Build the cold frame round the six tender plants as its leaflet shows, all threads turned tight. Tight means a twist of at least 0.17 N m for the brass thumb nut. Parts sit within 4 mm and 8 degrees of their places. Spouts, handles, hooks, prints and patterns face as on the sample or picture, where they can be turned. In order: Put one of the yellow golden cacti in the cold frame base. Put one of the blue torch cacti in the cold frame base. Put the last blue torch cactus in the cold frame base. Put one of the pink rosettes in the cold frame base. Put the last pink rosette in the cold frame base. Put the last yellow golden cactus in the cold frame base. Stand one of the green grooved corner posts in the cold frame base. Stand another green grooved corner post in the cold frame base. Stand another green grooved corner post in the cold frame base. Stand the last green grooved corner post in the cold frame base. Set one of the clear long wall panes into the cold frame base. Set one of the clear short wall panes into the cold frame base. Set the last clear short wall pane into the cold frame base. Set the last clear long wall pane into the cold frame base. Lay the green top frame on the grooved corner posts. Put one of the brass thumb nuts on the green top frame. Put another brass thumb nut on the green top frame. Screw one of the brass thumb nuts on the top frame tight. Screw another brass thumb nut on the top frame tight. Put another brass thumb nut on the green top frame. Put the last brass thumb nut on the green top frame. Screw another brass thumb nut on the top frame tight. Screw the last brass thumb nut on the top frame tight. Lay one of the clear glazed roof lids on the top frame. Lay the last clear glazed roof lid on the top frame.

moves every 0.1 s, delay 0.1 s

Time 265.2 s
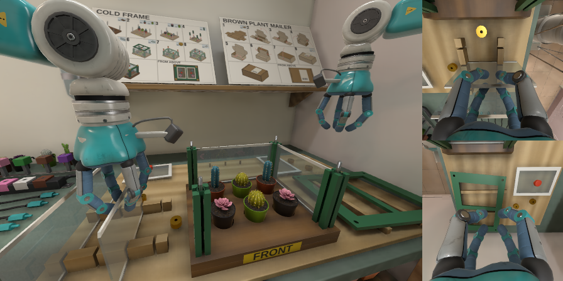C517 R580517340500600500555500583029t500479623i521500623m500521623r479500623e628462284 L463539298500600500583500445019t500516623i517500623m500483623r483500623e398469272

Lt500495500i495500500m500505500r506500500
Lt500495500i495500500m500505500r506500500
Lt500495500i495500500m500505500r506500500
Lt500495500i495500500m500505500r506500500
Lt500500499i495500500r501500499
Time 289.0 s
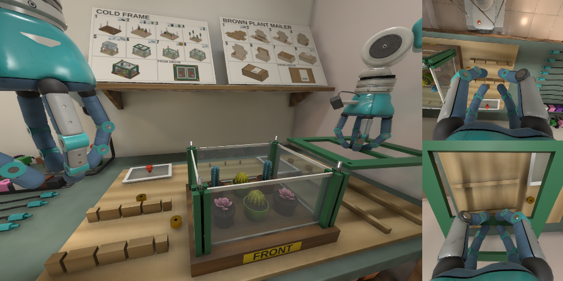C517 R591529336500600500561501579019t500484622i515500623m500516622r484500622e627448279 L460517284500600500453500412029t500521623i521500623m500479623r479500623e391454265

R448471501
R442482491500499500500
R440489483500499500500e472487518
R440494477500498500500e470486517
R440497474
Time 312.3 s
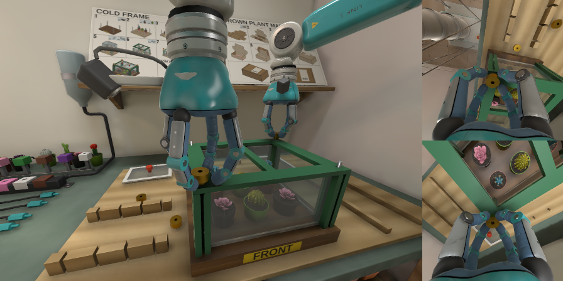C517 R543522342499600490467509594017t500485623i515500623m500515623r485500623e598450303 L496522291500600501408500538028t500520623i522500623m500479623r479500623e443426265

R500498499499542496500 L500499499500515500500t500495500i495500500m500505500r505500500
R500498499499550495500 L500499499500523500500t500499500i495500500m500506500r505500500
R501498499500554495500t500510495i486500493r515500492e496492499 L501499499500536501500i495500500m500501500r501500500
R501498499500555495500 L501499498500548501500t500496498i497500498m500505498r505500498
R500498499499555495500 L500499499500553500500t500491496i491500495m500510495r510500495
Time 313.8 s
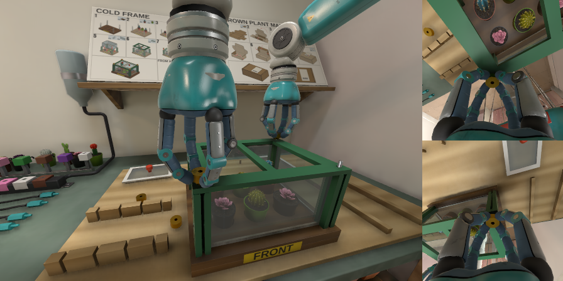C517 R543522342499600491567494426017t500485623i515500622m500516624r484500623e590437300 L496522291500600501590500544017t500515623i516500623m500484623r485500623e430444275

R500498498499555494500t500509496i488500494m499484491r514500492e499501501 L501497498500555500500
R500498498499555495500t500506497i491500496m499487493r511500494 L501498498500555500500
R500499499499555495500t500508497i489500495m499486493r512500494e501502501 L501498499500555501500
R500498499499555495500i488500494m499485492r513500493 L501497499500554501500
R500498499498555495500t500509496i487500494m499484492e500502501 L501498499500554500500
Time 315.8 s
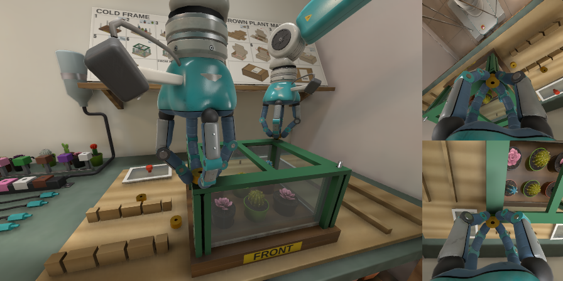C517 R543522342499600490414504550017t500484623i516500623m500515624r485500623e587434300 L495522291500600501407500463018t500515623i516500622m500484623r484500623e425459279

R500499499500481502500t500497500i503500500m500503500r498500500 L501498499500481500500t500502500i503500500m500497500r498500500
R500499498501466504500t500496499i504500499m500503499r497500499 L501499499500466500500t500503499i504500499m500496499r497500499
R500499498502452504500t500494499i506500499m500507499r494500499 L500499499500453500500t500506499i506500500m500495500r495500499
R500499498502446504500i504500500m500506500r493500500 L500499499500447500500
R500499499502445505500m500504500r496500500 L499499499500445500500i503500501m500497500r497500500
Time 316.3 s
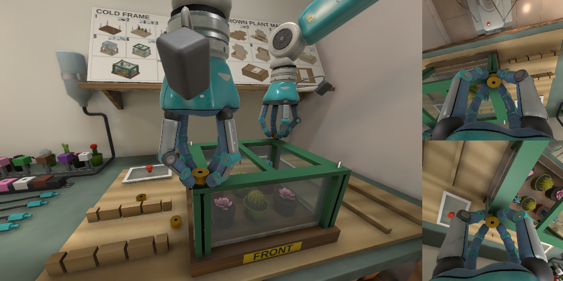C517 R543522342499600491400499501027t500479623i520500623m500520623r481500622e590437300 L496522291500600500437500422027t500520623i520500622m500480623r480500623e426457279

R501499499502444504500r498500501 L500499499501445500500
R501498499502444504500 L500498499501445500500
R500498499501444504500 L500498499500445500500e501488497
R500499499501445504500 L500499499500445499500
R501499499502445503500 L500499500500445500500
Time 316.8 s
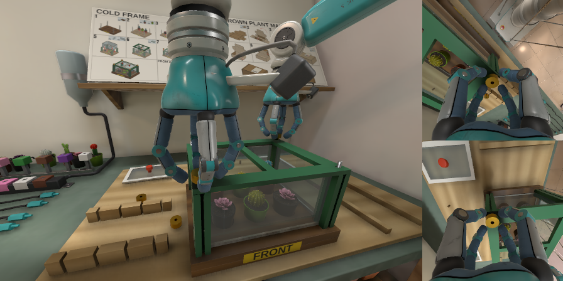C517 R543522342499600493448493415034t500476623i523500623m500523623r476500623e595442301 L496522291500600500533500406033t500523623i523500623m500477623r477500623e427453278

R500498499502444503500 L500499499500445500500
R500498499502444503500 L500498499501445500500
R500499499502444503500e504505500 L500498499500445500500
R501499499501444503500 L500499499500445500500
R500498499501444502500 L500499499500445500500
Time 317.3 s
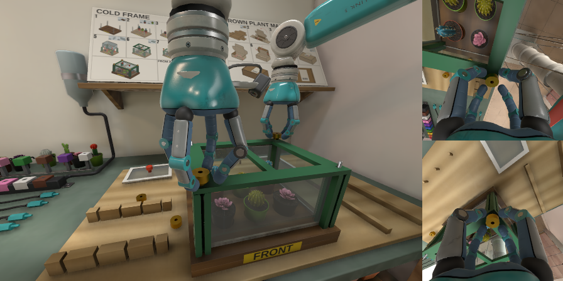C517 R543522342499600495538495408034t500476623i523500623m500523623r476500623e598447302 L496522291500600500595500469033t500523623i523500623m500477623r477500623e428448276

R500499499502445502500 L500498499501445500500e506485495
R500499498502444502500 L500498499501445500500
R501498498501444501500 L500499499500445500500
R500498499501444501500e502503500 L500499499500445500500
R500499500501444501500 L500499500500445500500
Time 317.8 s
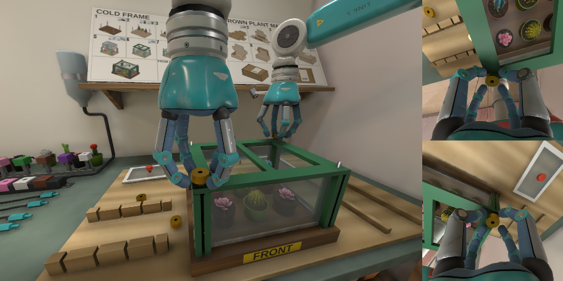C517 R543522342500600497599500486034t500476623i523500623m500523623r476500623e600450302 L496522291500600501576499565033t500523623i523500623m500477623r477500623e431441274

R500498499501444501500 L500499499500445500500
R501499498501444501500 L501499499500445500500
R500499499501444501500 L501498499500445500500
R500498499501444500500e502503500 L500498499500445500500e513483490
R500499499501444500500 L499499499500445500500
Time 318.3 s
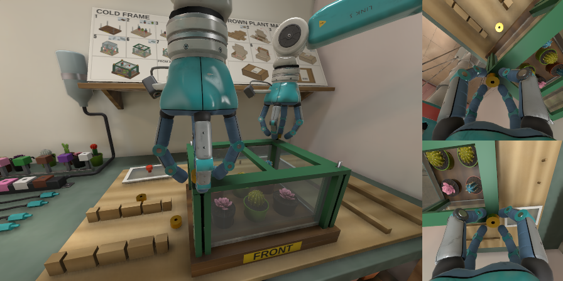C517 R543522342500600499554501584034t500476623i523500623m500523623r476500623e602453302 L496522291501600500475500597033t500523623i523500623m500477623r477500623e435434271

R500498499501444500500 L500499499500445501500
R500499499500445500500 L501499499500445501500
R500499499500444500500e500503501 L500498499501445500500
R500499499500448500500 L500498499501449500500
R500498499500467500500 L500499499500468500500
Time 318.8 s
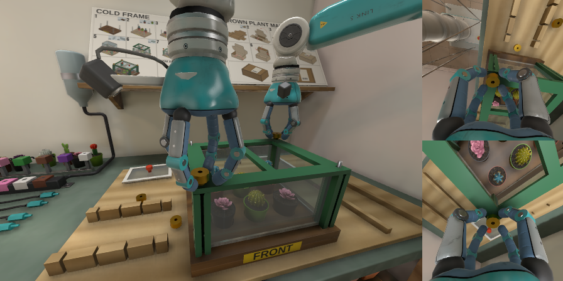C517 R543522342500600500455500589034t500476623i523500623m500523623r476500623e603455302 L496522291500600500404500529033t500523623i523500623m500477623r477500623e443425265

L500499500
R500499500500498500500
L500498499500500500500
hold
hold
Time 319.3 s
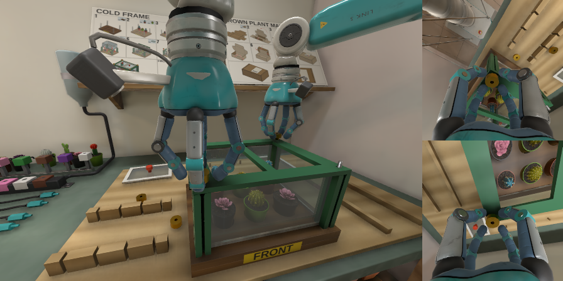C517 R543522342500600500431500572034t500476623i523500623m500523623r476500623e603456302 L495522291500600500400500501033t500523623i523500623m500477623r477500623e446424263

R500499499500504500500t500503500i496500500m500495500r505500500 L500499499500504500500t500496500i496500500m500504500r503500500
R500499499500507500500t500504500i495500500m500494500 L500499499500507500500i495500500m500505500r504500500
R500498499500508500500i495500500r506500500 L500499499500508500500t500496500i495500500m500505500r504500500
R501498499500509500500t500504501i495500500m500494500r506500500 L500499499500509500500t500496500i495500500m500505500r504500500
R501498499500515500500t500504501i495500500m500494500r506500500 L500499499500515500500t500496500i495500500m500505500r504500500
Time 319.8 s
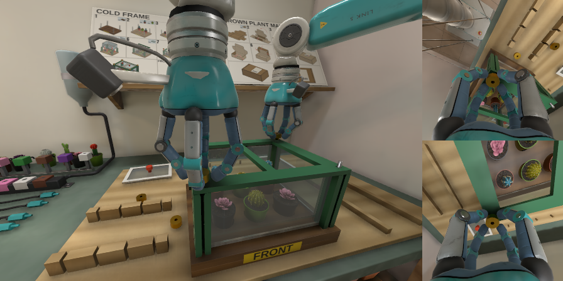C517 R543522342500600500436500577027t500479623i519500623m500520624r480500623e603456302 L496522291500600500400500507026t500520623i520500623m500480623r480500623e445424263

R500499499500523500500t500505500i497500500m500499499r501500499 L500499499500523500500t500496500i495500500m500505500r504500500
R500499499500537500500t500506500i500500499e498496500 L500499499500537500500i499500500m500501500r505500500
R500499499500549500500t500504498i494500497m500492497r507500497 L500499499500550500500t500498499i496500498m500504498r503500499
R500499500500555500500t500506496i488500494m500485494r513500495 L500499499500557500500t500494497i490500495m500509495r508500496
R500499500500557500500t500507496i487500494m500485494r513500495e498494499 L500499499500558500500t500493496i488500494m500512494r511500494
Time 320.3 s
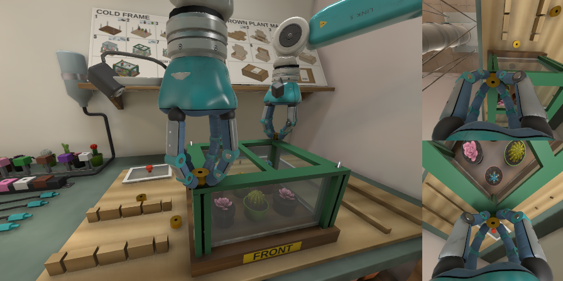C517 R543522342500600500487500599019t500485624i517500623m500518623r483500623e602454302 L496522291500600500420500560019t500517623i516500624m500484624r483500624e440428267

R500498499500557500500t500507496m500487494 L501499499500558500500r510500495
R500498499501557500500 L501499499500558500500
R500499499501557500500 L501498499500558500500
R500498499500557500500i487500494m500487494r512500494e497493499 L501498499500558500500t500493497i488500494r510500495
R500498499500557500500t500508496 L501498499499558500500m500511495r511500495
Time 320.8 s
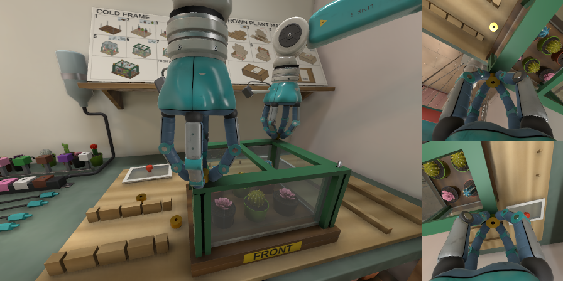C517 R543522342500600500580500560018t500485623i516500623m500516623r485500623e602452302 L495522291500600500515500599018t500516623i515500623m500485623r484500623e433437272

R501499499501557500500m501486494r513500494 L501498499499558499500t500492496i487500493m500512494r511500494
R501498499501557501500m501486493 L501498499500559499500t500491496i486500493m500513494r512500494e493512505
R501498499500557501500i486501494m501486493 L501498498500559499500i485500493m500514493r513500494
R501499499500557500500m501485493r514500493e496492499 L501498498500558500500i485500492r514500493
R500498499500557500500t500509496i485501493m501485493r515500493 L501498498500558500500m500515492
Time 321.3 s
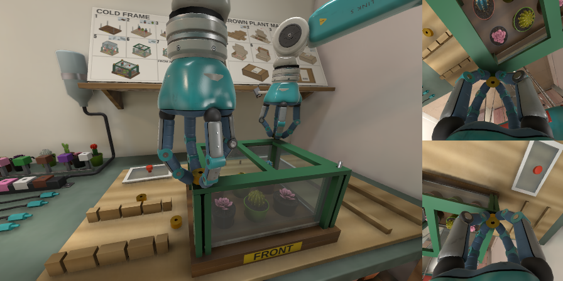C517 R543523342500600500592500460017t500485623i516500623m500515623r485500623e600449301 L495522291500600500595500533017t500516623i515500623m500485623r484500623e429445275

R501498499501557500500m501485492r515500492 L501498498500558500500t500491495
R501499499501557500500t500509495m501484492 L501498498500558500500
R501499499500557500500i485501492m501484492r516500492e495492499 L501498498500558500500e497509502
R501498499500557500500i484501492m501484492 L501498498500558500500
R500498498500557500500i484501492m501484492 L501498498499558500500
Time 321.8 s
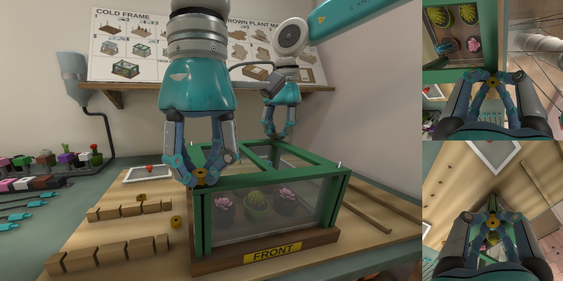C517 R543523342500600500521500402017t500485623i516500623m500515623r485500623e598445301 L495522291500600500581500441017t500516622i515500623m500485623r484500623e427451277

R500499498500557500500i485501492m501484492 L501498498499559500500
R500498498501557500500i485501492m502484492e495491498 L501498498500559500500e498507502
R500498498501557500500i485501492m502484492 L501498498500558500500
R500499498500557501500i485501492m502484492 L501498498500558500500
R500498498500557501500i485501492m502484492e492490498 L501498498500558500500
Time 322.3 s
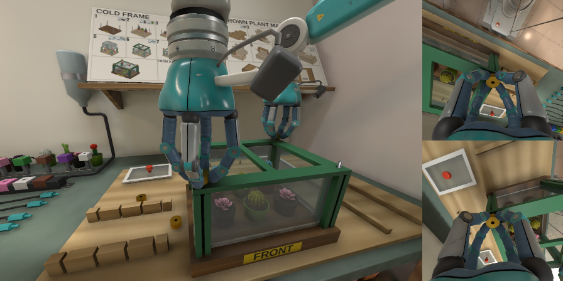C517 R543523342500600500418501442017t500485623i515500623m500515623r485500623e596441300 L496523291500600500475500403017t500516622i515500623m500485623r484500623e426456279

R500498498500557500500i485501492m502484492 L500498498500558500500
R500498498500553500500i485501492m502484492r516500491 L500498498500554500500
R500498499500533500500i485501492m502484492 L501498499500535500500t500492496i488500494m500512494r512500494
R500498499500512500500m502485492 Lt500494497i490500495m500510495r510500495e501499500
Rm502484492
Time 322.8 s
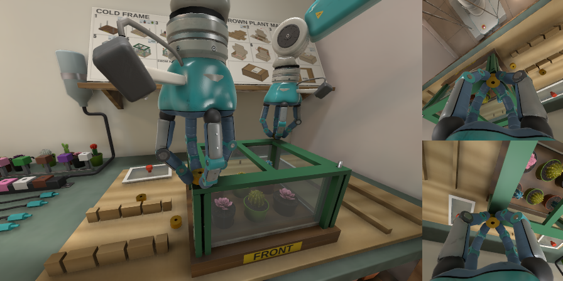C517 R543523342500600500404500530017t500485623i515500623m500515623r485500623e592436299 L496523291500600500407500462017t500516622i515500623m500485623r484500623e425461279

Ri485501492m502485492 Lt500492497i488500495m500511495r511500494
Rt500507497i489501495m502488495r513500494 Lt500494497i490500495m500509496r509500495
R500498498500496500500t500502499i496500498m501496498r504500498 L500498499500497500500t500498499i497500499m500503499r503500499
R500498498500492500500t500499500i501500500m500501500r499500500 L500498499500493500500t500501500i501500500m500499500r499500500
R500499498500488500500t500498500i502500500m500502500r498500500 L500498499500487500500t500502500i502500500m500498500r498500500
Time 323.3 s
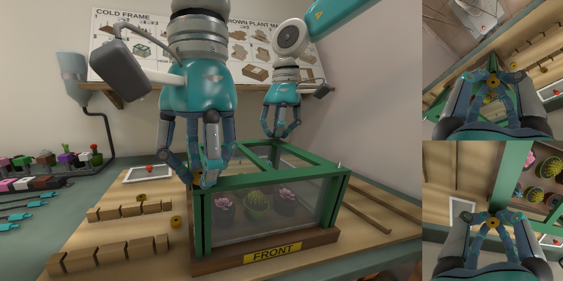C517 R543523342500600500404500529018t500484623i516500623m500516624r485500623e592436299 L496523291500600500407500462018t500517623i515500623m500485623r484500623e425460279

R500499499500481500500t500497500i503500500m500503500r497500500 L500498498500481500500t500503500i503500500m500497500r497500500
R500499499500466499500t500496500i504500500m500504500r496500500 L500499499500467500500t500504500i504500500m500496500r496500500
R500498499500451499500t500495500i505500500m500506500r494500500 L500499499500453500500t500504500i506500500m500494500r496500500
R500498499500444500500 L500499499500446500500
R501499499500442500500i503500500r497500500 L500498499500445500500r498500500e502490498
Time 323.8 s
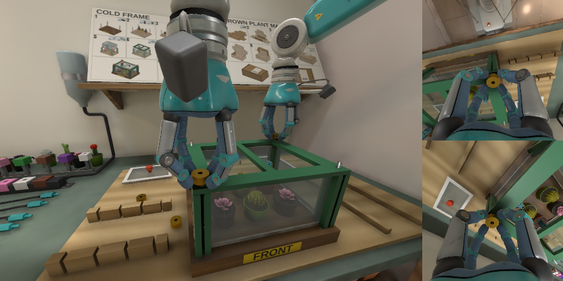C517 R543523342500600500401500488026t500480623i520500623m500520624r480500623e594439300 L496523291500600500430500429026t500521623i519500623m500481623r480500623e425459279

R501499499500442500500 L500499499500445501500
R500498499500442500500m500500499e504506501 L500499499500445501500
R500498500500442500500 L500499499500445500500
R500498500500442500500 L500498499501445500500
R501499499500442500500 L500498499501446500500
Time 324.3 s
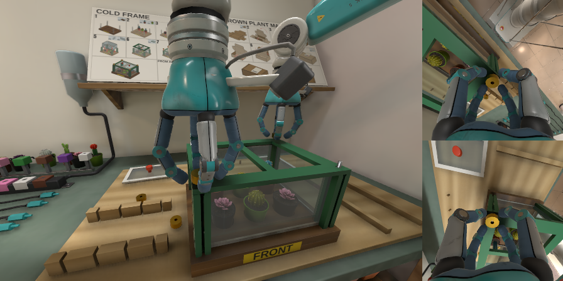C517 R543522342500600500473500404033t500477623i523500623m500523623r477500623e597443301 L496522291500600500534500406032t500523623i523500623m500477623r477500623e426454278

R501499499500442500500 L500499499500446500500
R500499499500442500500e503505501 L500499499500445500500
R500499499500442500500 L500499500500445500500
R500498499500442500500 L500499499500445500500e505487496
R501499499500442500500 L500498499500445500500
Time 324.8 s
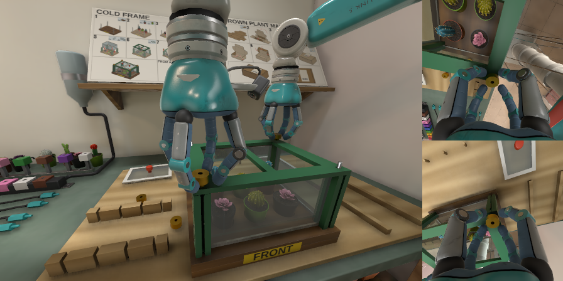C517 R543523342500600500572500431033t500477623i523500623m500523623r477500623e600448301 L495523291500600500598500479032t500523623i523500623m500477623r477500623e428449277

R501498499500442500500 L500498499500445501500
R500498499500442500500e502505501 L500499499500445501500
R500499499500442500500 L500499499501445500500
R500499499500442500500 L500498499501445500500
R500499499500442500500e501504501 L500499499500445500500
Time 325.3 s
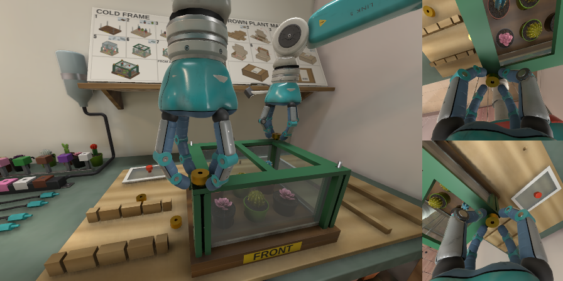C517 R543523342500600500595500531033t500477623i523500623m500523623r477500623e601451302 L496522291500600500569500572032t500523623i523500623m500477623r477500623e430442274

R500498499500442500500 L501499499500445500500
R500498499500442500500 L500499499500445500500
R500499499500442500500 L500498499500446500500
R500499500500442500500e500504501 L500498499500446501500
R500499499500442500500 L500499500500445501500
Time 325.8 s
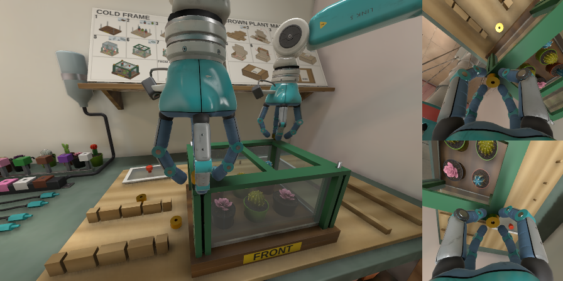C517 R543523342500600500518500598033t500477623i523500623m500523623r477500623e602454302 L495523291501600500475500597032t500523623i523500623m500477623r477500623e434435271

R500498499500442500500 L500499500500445500500e515483489
R501498499500445499500 L500498499501445500500
R500498499500465500500 L500498499501445500500
L500499499500449500500
L500499499500468500500
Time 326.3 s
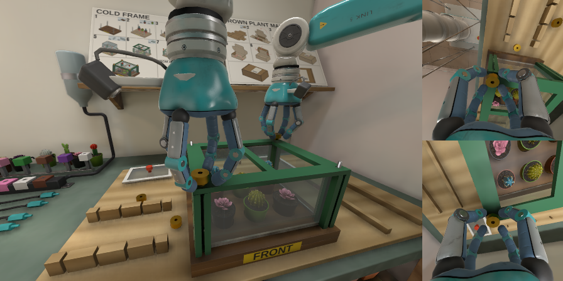C517 R543523342500600500431500572033t500477623i523500623m500523623r477500623e603456303 L495522291500600500404500529032t500523623i523500623m500477623r477500623e442426265

hold
L500499499500498500500
hold
hold
R501499499500503500500t500504500i496500500m500497500r505500500 L500498499500504500500t500496500i495500500m500504500r504500500
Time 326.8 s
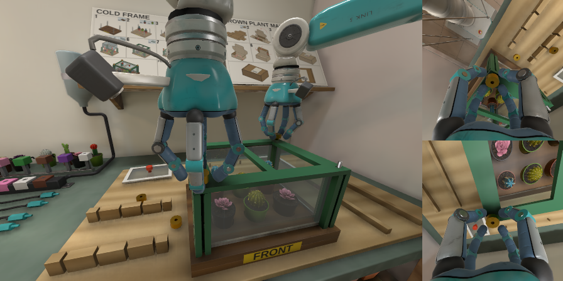C517 R543523342500600500430500572033t500477623i523500623m500523623r477500623e603456303 L495522291500600500400500500032t500523623i523500623m500477623r477500623e445424264

R500499499500506500500t500505500i495500500m500496500 L500498499500507500500m500505500r505500500
R500499499500508500500t500505500i495500500r506500500 L500499499500508500500t500496500i494500500m500505500
R500498500500509500500t500505500i495500500m500496500r506500500 L500499500500510500500t500496500i494500500m500505500r505500500
R500498500501515500500t500505500i495500500m500496500r506500500 L500499499500515500500t500496500i494500500m500505500r505500500
R500499499501523500500t500501500i494500500m500496500r506500500 L500499499500523500500t500496500i499500499m500501499r505500500
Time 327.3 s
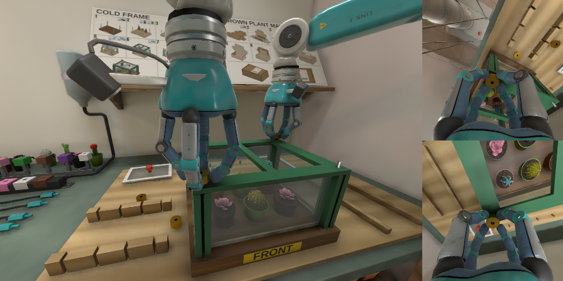C517 R543523342500600500439500579023t500482623i518500623m500519623r482500624e603456303 L495522291501600500401500513023t500518623i518500624m500482623r482500623e444425264

R500499499500536500500t500499499i499500499m500496500r501500499e499495499 L500499499500537500500t500499500i496500498m500503499r502500499
R500499499500548500500t500502499i497500499m500499500r504500499 L500499499500549500500t500494497i488500495m500511495r511500495
R500499499500554500500t500509497i488500494m500491496r512500494 L501499499500555500500t500489494i481500490m500519490r518500490
R500499499500555500500t500515494i480500490m500483491r521500489 L501499499500556500500i483500491m500517491r517500491
R500499499500555500500t500515492i478500488m500481489r522500487e497495500 L501498499500556500500i483500491r517500491
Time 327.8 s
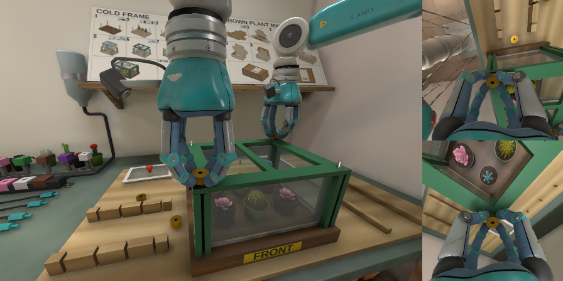C517 R543522342500600500506500600019t500484623i516500624m500516623r484500624e602454302 L495522291500600500434500575017t500515623i515500623m500484623r484500623e438431269

R500498499500555500500r522500487 L500498499500557500500t500489494i482500490m500517491r517500490
R500498499501556501500i479500488 L500498499500557500500i481500489m500518490r519500489
R500498500501556501500t500514492i478500487m500481489r523500486e498493499 L501498498500556500500t500488494m500519490
R500498500500555500500t500515492 L500498498500556500500i480500489r520500489
R500498500500555500500t500516491i477500486m500480488r524500485 L500498498500557499500t500487493i479500488m500520489r521500488
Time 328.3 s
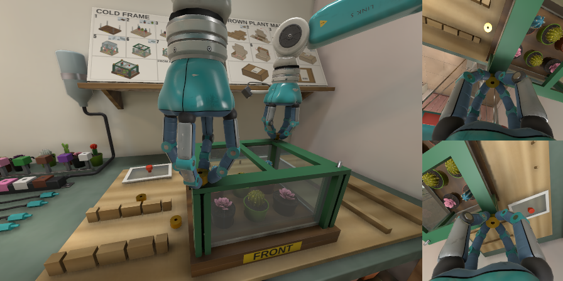C517 R543523342500600500588500547017t500485623i515500623m500515622r485500624e601452302 L495523291500600500532500595017t500515622i515500623m500484623r485500623e432439273

R500498499501556500500 L500498499499557500500t500486492i478500487m500521488r522500487
R500498499501556500500e497493499 L500498499500557500500
R500498500500555500500 L500498498500556500500
R501498500500555500500 L500498498500556500500e496510503
R501498499500555500500 L500498499500557500500
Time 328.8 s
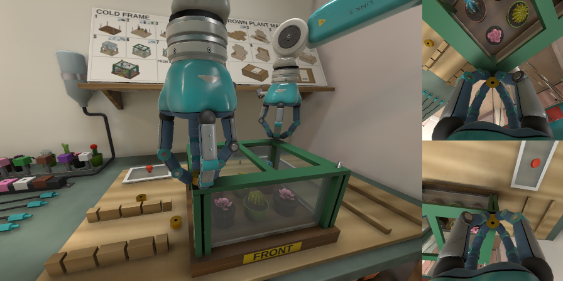C517 R543523342500600500591500458016t500485623i515500623m500515622r485500623e600449302 L495523291500600500596500529016t500515622i515500623m500485623r485500623e428447276

R501498499501556500500e497492498 L500498499500557500500
R501498499501556500500 L500498499499556500500
R501498499500555500500 L500498499500556500500e498508502
R500498499500555500500 L500498499500557500500
R500498499500555500500e494491499 L500498499500557500500
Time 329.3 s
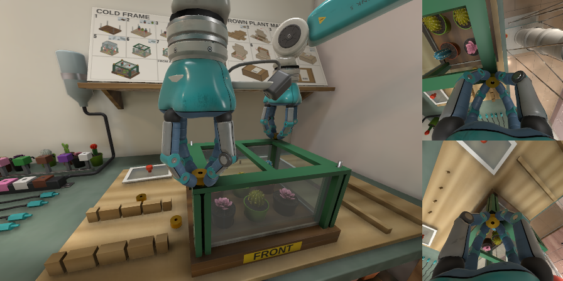C517 R543523342500600500501500400016t500485623i515500623m500515622r485500623e598445301 L496523291500600500566500424016t500515622i515500623m500485623r485500623e427453278

R500498499500555500500 L500498499500556500500
R500498499500556500500 L500498499500556500500
R501498499500556500500 L501498499500557500500
R500498499500555500500 L501498499500557500500
R500498499500555500500e492490498 L501498499500557500500e499505501
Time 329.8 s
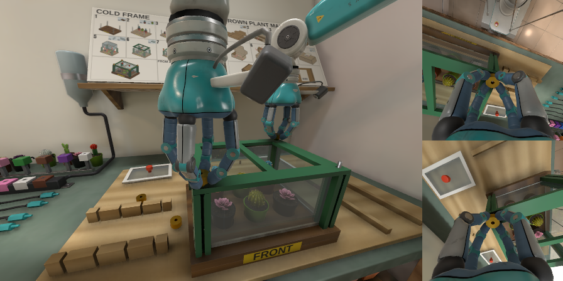C517 R543523342500600500415500448016t500485623i515500623m500515622r485500623e596441300 L495523291500600500467500406016t500515622i515500623m500485623r485500623e425458279

R500498499500553500500 L501498499500554500500
R500498499500542500500 L501498499500542500500
R500498499500528500500 L501498499500527500500
R500498499500514500500 L501498499500513500500
hold
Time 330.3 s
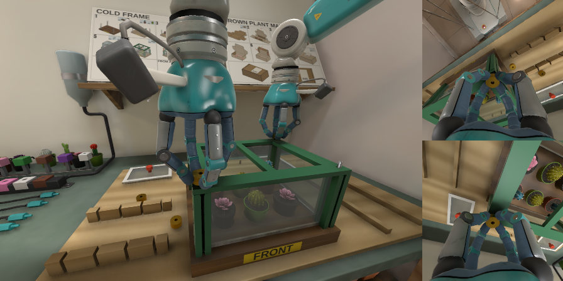C517 R543523342500600500403501524016t500485623i515500623m500515622r486500623e592437299 L495523291500600500409500457016t500515622i515500623m500485623r485500623e425461279

L501498499500501500500
hold
Ri477501486r524501485
R500498499501499501500t500513493i482501490m499485492r519501489 L501498499500499500500t500489494i483500491m499516492r517500490
R500498499501496501500t500504498i494500497m500495498r507500497 L501498499500496500500t500496498i494500497m500506497r506500497
